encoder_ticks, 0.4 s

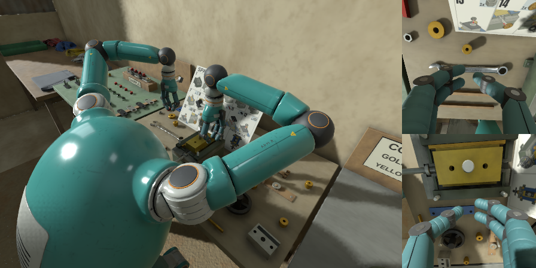R joints 124 56 -62 123 -68 98 -81, 360 -64 986, 0 0 -100, 100 -1 0, 16, tips 0 -17 144, 12 17 146, -12 16 146. L joints 136 89 -93 122 -68 87 -30, 422 249 964, 0 0 -100, 1 -100 0, 11, tips 0 15 145, 12 -14 146, -12 -14 146. Torso joints 378. Base. Camera -99 -435 1453, 58 54 -61, 69 -72 2
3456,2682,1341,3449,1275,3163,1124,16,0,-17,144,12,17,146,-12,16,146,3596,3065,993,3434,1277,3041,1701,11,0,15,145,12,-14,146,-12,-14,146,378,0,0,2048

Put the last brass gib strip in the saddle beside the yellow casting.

3456,2684,1342,3452,1276,3161,1129,16,0,-18,146,12,16,147,-12,16,147,3597,3062,994,3437,1274,3041,1707,11,0,15,145,12,-13,147,-12,-13,147,378,-1,-1,2048
